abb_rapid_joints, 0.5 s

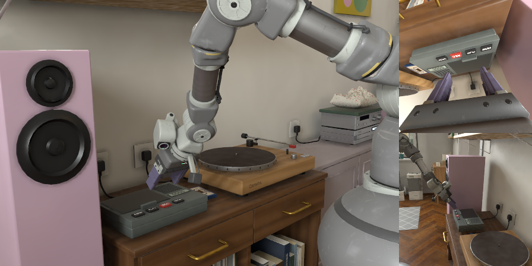R joints -99 57 -41 114 -24 -20 68, 313 499 135, 48 45 -76, -67 75 2, 66. Torso joints 24. Camera -705 370 465, 98 3 -20, 3 -100 -1
MoveAbsJ [-98.7,57.3,-40.7,114.0,-23.9,-20.0,68.0], vmax, fine, tool0;
g_MoveTo 66.0;
Set_torso [24.4];

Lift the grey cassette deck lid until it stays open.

MoveAbsJ [-103.0,63.7,-44.2,113.2,-18.1,-25.3,66.1], vmax, fine, tool0;
